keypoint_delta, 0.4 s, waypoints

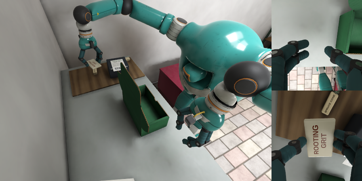R -244 401 634, -6 100 0, 71 4 70, 50, tips 0 -28 145, 12 40 147, -12 39 147. L 155 395 211, -27 96 2, -42 -14 90, 29, tips 0 23 145, 12 -23 146, -12 -22 146. Base. Camera 530, 0 70 72, 100 0 0

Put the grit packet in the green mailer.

R668493470517499494454499500t500508498i500494500m500493500 L500500500502501496499500504t500500500i500500500m500500500 B500500500
